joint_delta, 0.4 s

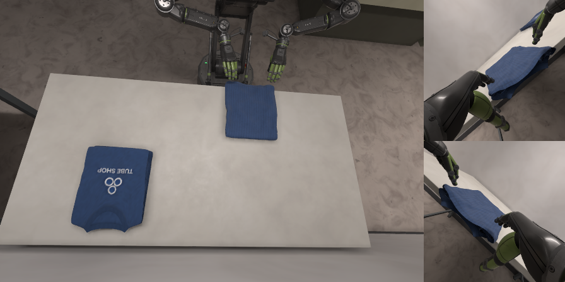R joints 64 46 -99 127 -7 -68 91, 462 -88 844, 43 12 -90, 87 23 44, 96, tips 15 -12 123, 21 106 124, 4 107 126, -13 107 122, -28 103 102. L joints 74 51 -110 128 -7 -65 97, 463 129 847, 43 -9 -90, -87 21 -44, 96, tips 15 13 123, 21 -102 125, 5 -107 125, -13 -106 121, -27 -101 104. Torso joints 385. Base. Camera 1150 -282 1740, -31 9 -95, 0 100 10

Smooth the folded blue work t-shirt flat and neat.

R438496490475326492563500t500500500i500499501m500500500r500500500l500499501 L424507500476316480569500t501499500i500497499m500499500r500500500l499496498
